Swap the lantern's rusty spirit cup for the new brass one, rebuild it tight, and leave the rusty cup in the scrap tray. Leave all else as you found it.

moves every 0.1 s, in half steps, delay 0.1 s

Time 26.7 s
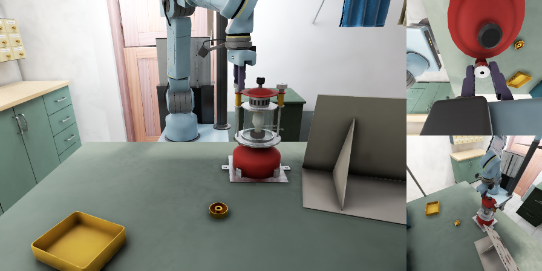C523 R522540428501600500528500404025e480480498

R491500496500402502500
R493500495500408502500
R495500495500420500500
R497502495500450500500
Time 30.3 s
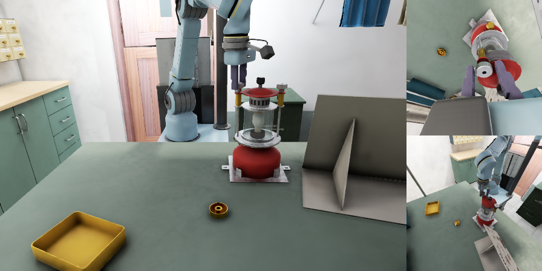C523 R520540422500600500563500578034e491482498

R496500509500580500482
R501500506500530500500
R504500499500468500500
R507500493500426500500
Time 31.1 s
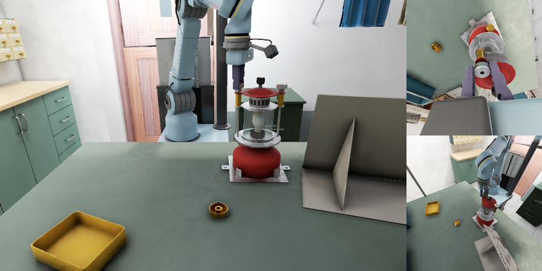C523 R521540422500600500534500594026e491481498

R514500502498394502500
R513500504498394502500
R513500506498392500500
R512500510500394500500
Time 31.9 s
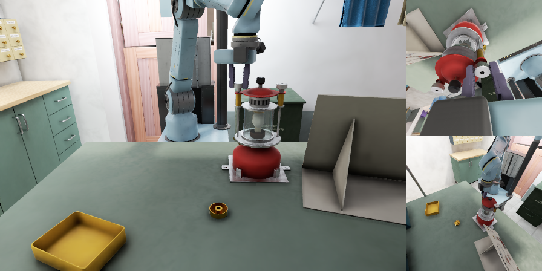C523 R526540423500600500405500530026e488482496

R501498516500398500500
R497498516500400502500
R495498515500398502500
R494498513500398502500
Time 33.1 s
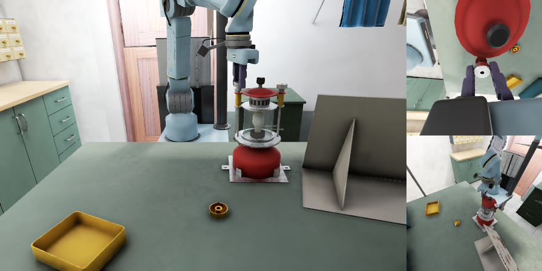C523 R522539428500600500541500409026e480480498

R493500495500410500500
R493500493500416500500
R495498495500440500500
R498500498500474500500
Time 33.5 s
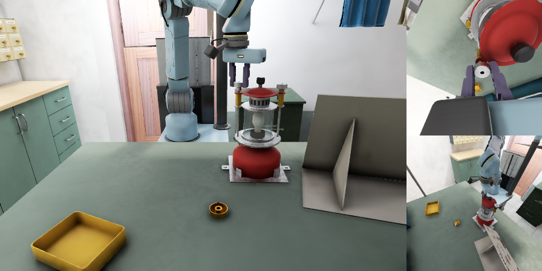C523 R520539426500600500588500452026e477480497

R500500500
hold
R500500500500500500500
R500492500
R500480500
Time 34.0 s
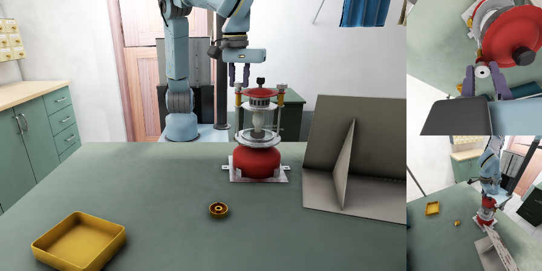C523 R520539426500600500591500458026e477481496

R498468500
R496458497500504500500
R488464490500514500500
R473484479500528500500
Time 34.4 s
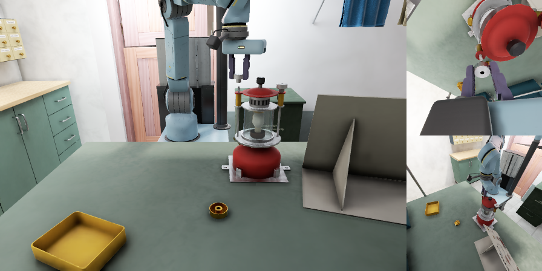C523 R519533426500600500590500457026e477480497

R453510465500550500500
R437530452500572500500
R428548447500586500500
R427566444500596500500
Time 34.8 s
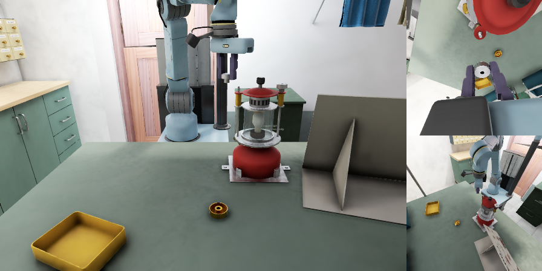C523 R510534419500600500568500427026e475482494

R430578447500598498500
R436586450498596500500
R437590454498596500500
R441592455500596500500
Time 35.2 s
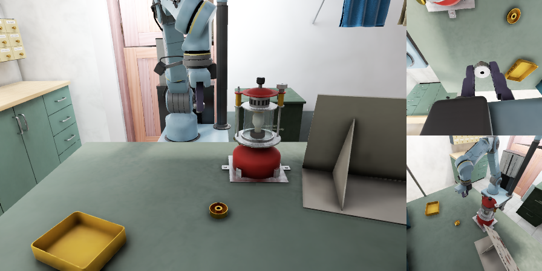C523 R494551407500600500501500400026e473485485

R441594455500594500500
R441596453500596500500
R439594455500596500500
R441592455498594500500
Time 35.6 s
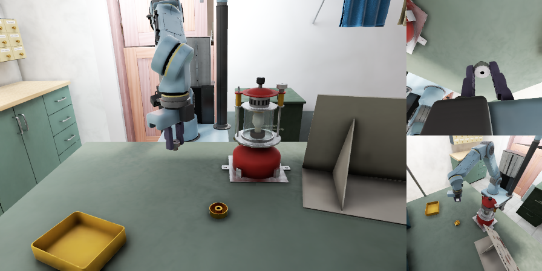C523 R481572397500600501434501425026e471493474

R448588460498584500500
R457584466500570500500
R473566479500546500500
R488550490500522500500
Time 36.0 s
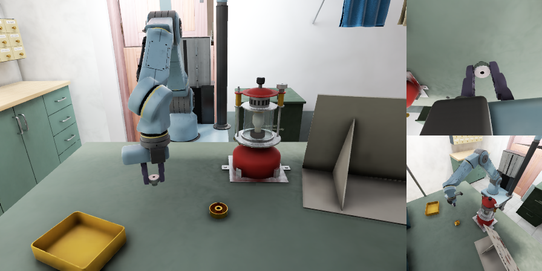C523 R469591388500600500402500479026e471503462

R496532497
R500522500
R500512502
hold
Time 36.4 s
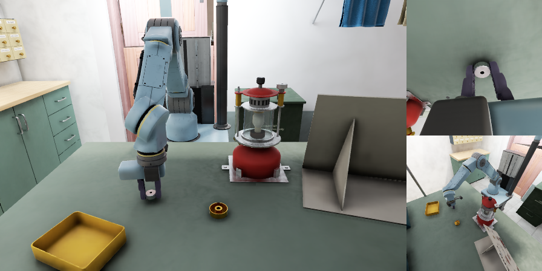C523 R468600387500600500401500488026e470507458

R500504500500500500500
hold
hold
R500504500500500500510
R500504500500500500509
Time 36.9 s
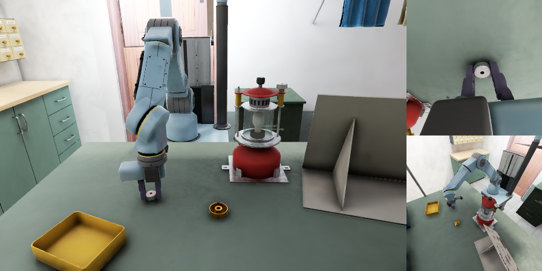C523 R468600387500600500401500489026e471507458

hold
hold
R502492500
R506482501
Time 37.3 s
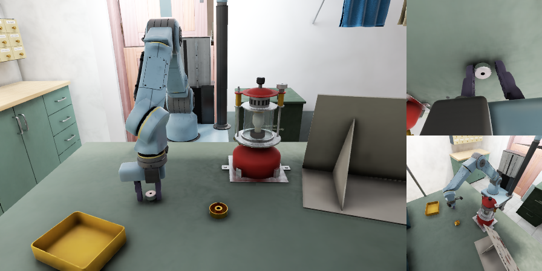C523 R468601387500600500401500489035e471507458

R508462501500502500500
R508442501500506500500
R520428502500528500500
R542428503500560500500
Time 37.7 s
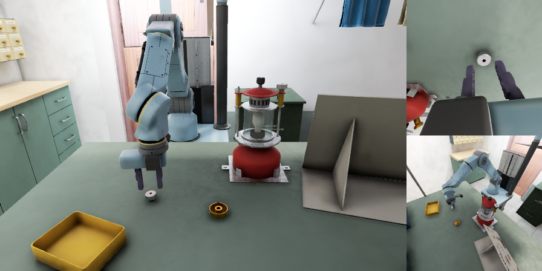C523 R469591387500600500400500493035e472504461

R560428505500584498500
R568426506500596498500
R568428506502600498500
R572426507502602498500
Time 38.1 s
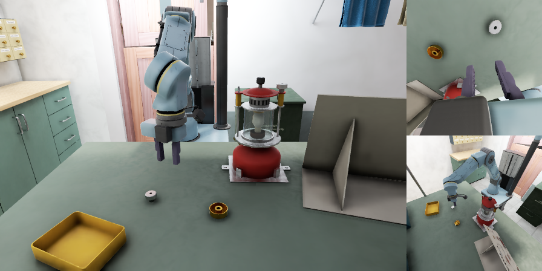C523 R483575388500600500417500555035e482499467

R570424504500602498500
R572424505500604500500
R572426507502606500500
R576426509502606498500
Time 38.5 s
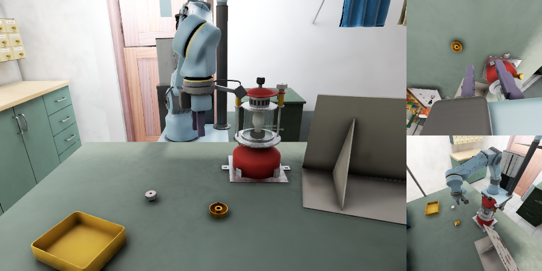C523 R499557390500600500481500598035e493497471

R578426516500604498500
R583428525500598498500
R587436538500588498500
R590446551500576500500
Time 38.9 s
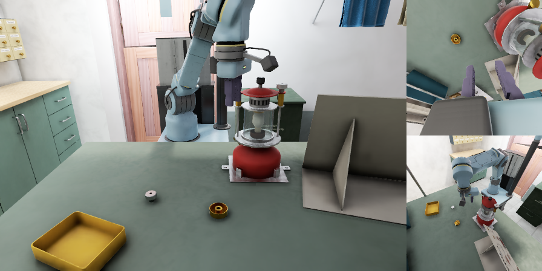C523 R517541394500600500555500584035e504498474

R588458563500558500500
R587470572500542498500
R580482577500526500500
R566492573502512500500
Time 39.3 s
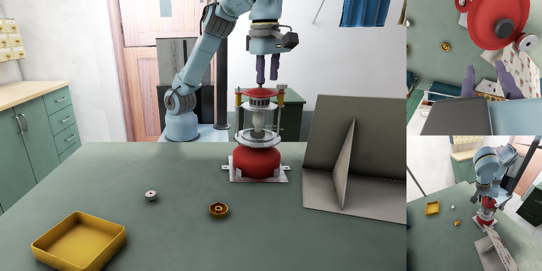C523 R536533409500600500583500555035e513495485

R554498562502504500500
R535500543500502500500
R520502524
R508500510
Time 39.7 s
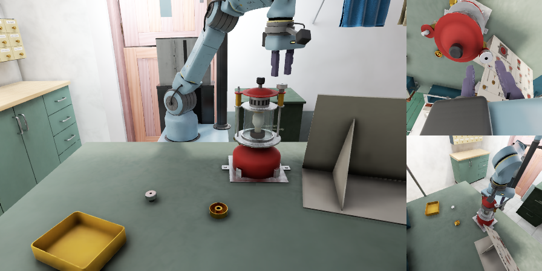C523 R547532421500600500585500552035e517492496

hold
hold
R500508498
R502518498
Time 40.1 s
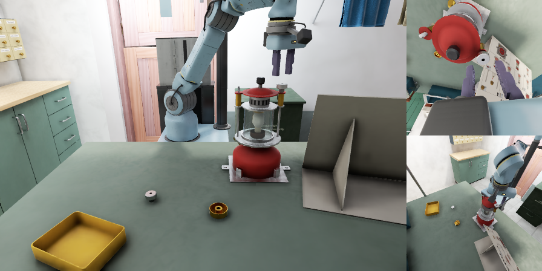C523 R547532421500600500585500552035e517491497

R502532498
R504538501
R506532501
R506520503
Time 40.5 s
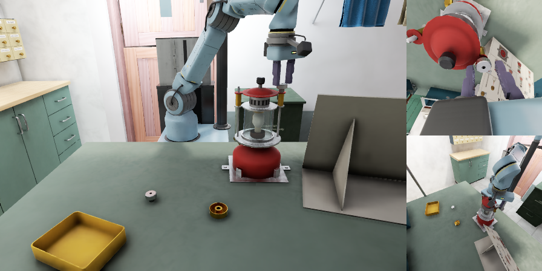C523 R548539421500600500585500552035e518492498

R502510502500500498500
hold
hold
R502500500500500500482
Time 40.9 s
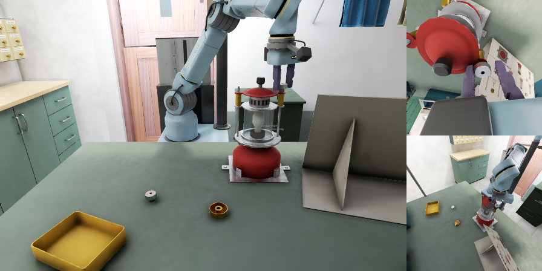C523 R549541421500600500585500552035e518492498

hold
hold
hold
hold
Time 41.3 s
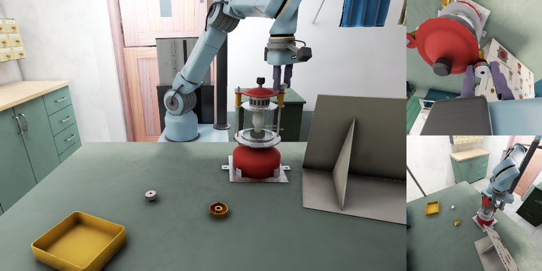C523 R549541422500600500585500552026e518492498

hold
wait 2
R503500496500468500500
R505500493500434500500
R509498494498412502500
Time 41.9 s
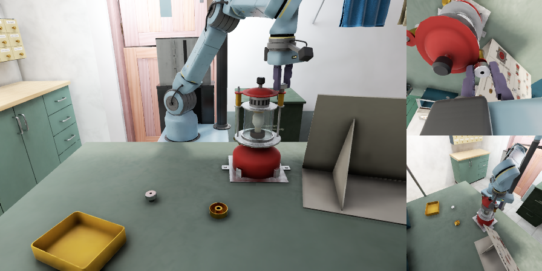C523 R549541421500600500580500560026e518492497

R511498494498400502500
R513498496498392500500
R514498499500390500500
R514498502498388500500
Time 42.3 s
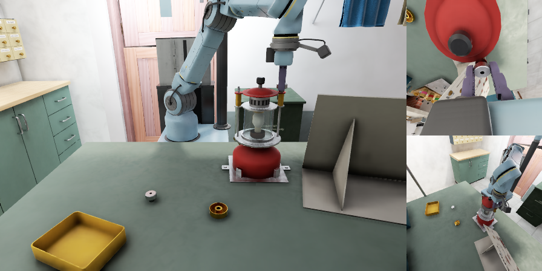C523 R551541420500600500520500598026e514491494

R515498505498386500500
R513498508498388502500
R512498510498388500500
R510498512498390500500
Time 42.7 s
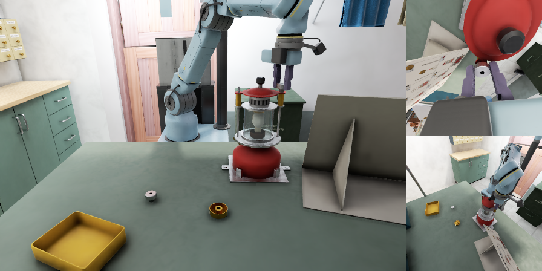C523 R553541420500600500439500580026e511491491

R508498514498392500500
R505498515498394500500
R501498514500394500500
R499498516500394500500
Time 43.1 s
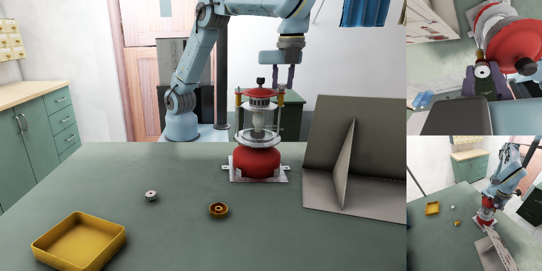C523 R555541422500600500400500509026e508490490

R498498514500396500500
R496498513500394502500
R492498513498394502500
R490498510498392502500
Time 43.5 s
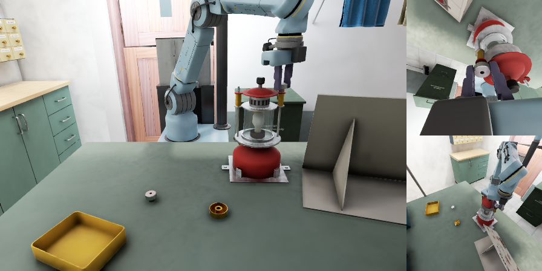C523 R554541425500600500424500435026e503489490

R488498508500396502500
R489498506500394502500
R489498504498396502500
R490498500498398502500
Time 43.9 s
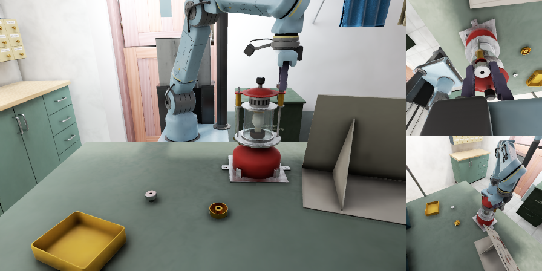C523 R552541426500600500493500400026e499487489

R490498498498398500500
R491498496498396500500
R493500495498400502500
R495498493498406502500
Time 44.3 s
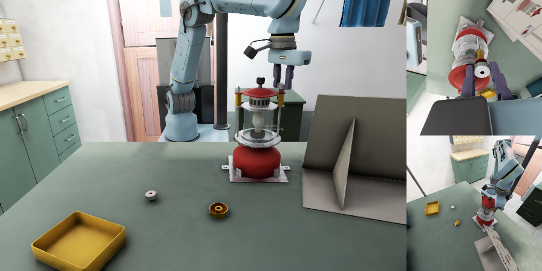C523 R549541425500600500565500424026e495487487

R497498493500420500500
R499500496500450500500
R500500500500480500500
hold
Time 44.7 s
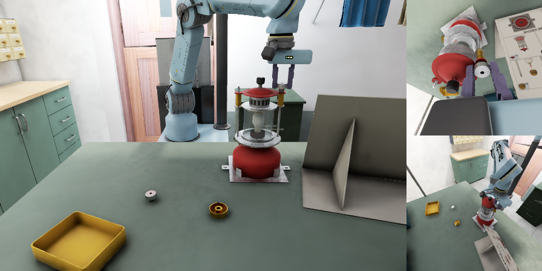C523 R548541424500600500596500471026e493488485

hold
R501500506500532500510
R502500511500566498509
R504500513500586498500
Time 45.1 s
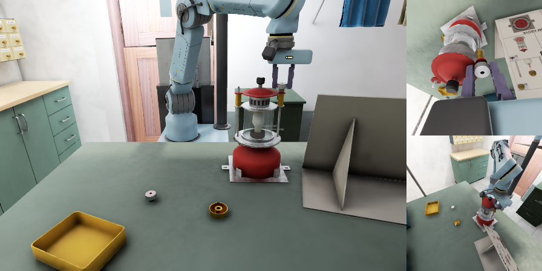C523 R548541424500600500594500465028e493488486

R504500511502594500500
R508498510500600500500
R511500506500600498500
R513500504500600498500
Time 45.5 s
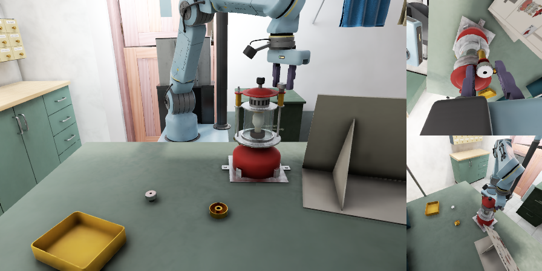C523 R550541427500600500549500413035e495487489

R514500500500602500500
R514500499500602500500
R513500494502604498500
R514500492502606498500
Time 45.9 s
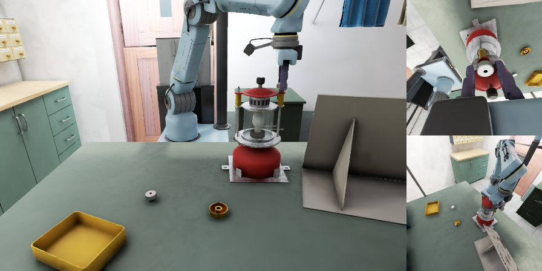C523 R553541427500600500475500403035e499487490

R512500490500604500500
R510500490500604500500
R508500487502606498500
R505502485502608498500e528510501
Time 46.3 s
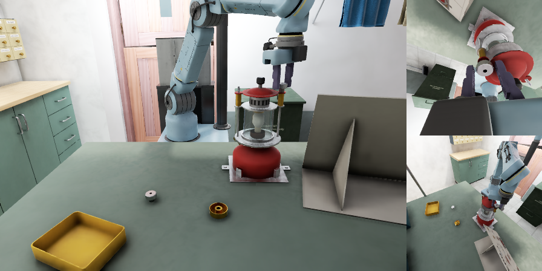C523 R555541425500600500413500451035e504489490

R501500484500608500500
R497500485502608500500
R493500482502612500500
R490500486500612500500
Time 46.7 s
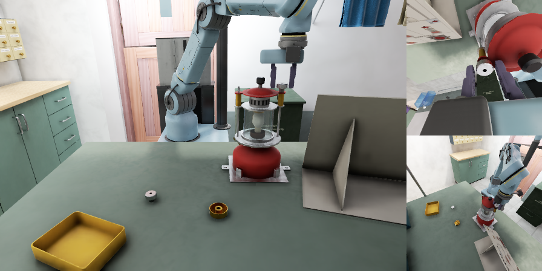C523 R555541422500600500405500532035e509491490

R490500490500610498500
R485500491500608498500
R485502493502610500500
R484500499502610498500
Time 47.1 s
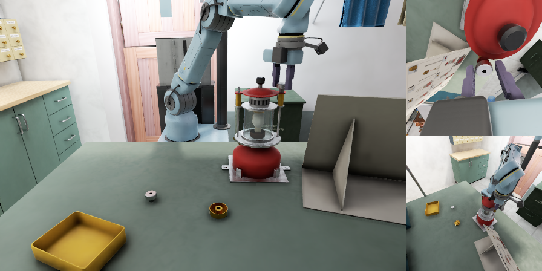C523 R553541419500600500461500592035e512492491

R484500499500612498500
R485500505500610500500
R488500508502604500500
R492500509502592498500
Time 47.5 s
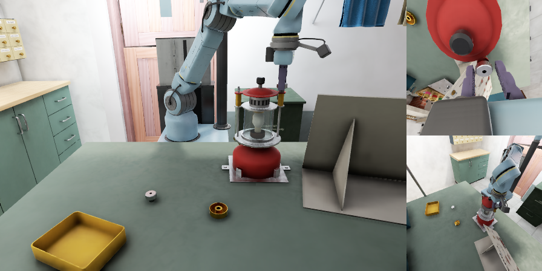C523 R550541419500600500543500590035e515491494

R496500509500574500482
R501500504500518500500
R504500499500456500500
R509500496498416500500
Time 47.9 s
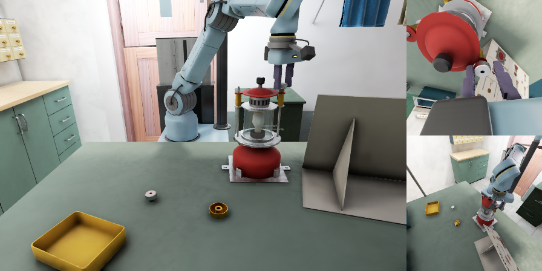C523 R549541421500600500580500560027e517491497

R511500496498396500500
R513500496500390502500
R513500498500388502500
R514500502498386500500
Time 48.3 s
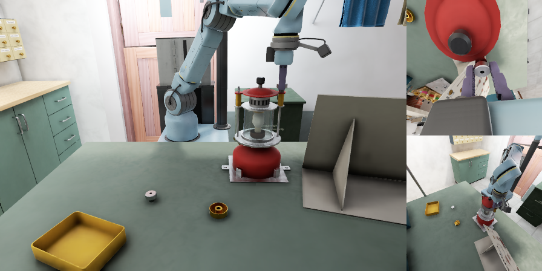C523 R551541420500600500520500598026e514491493

R513500504498388500500
R511500508498390500500
R510500510498388500500
R508500512498390500500
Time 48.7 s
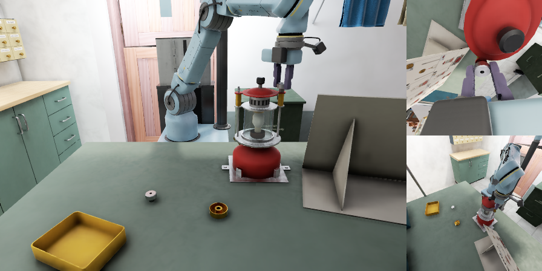C523 R553541420500600500439500579026e510491491

R506500513498388500500
R504500513498392500500
R501500514498394500500
R500500514498394500500
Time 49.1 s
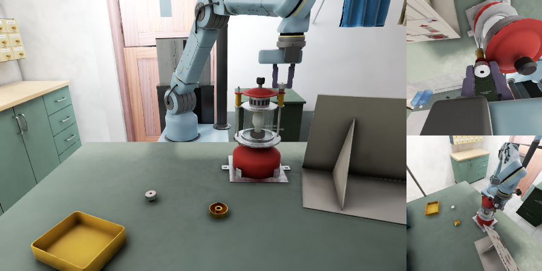C523 R555541423500600500400500508026e507490490

R496500513498392500500
R494500513500396502500
R492500511500394502500
R492500509498394502500
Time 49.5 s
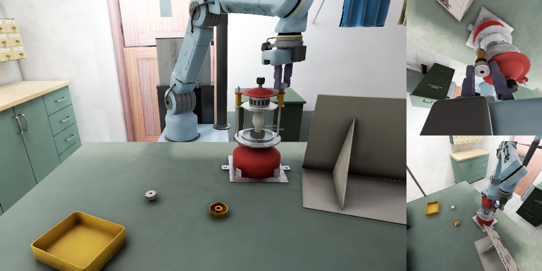C523 R554541425500600500426500433026e502488490

R491500506498394502500
R489500504500398502500
R489500502500398502500
R490500500498400500500
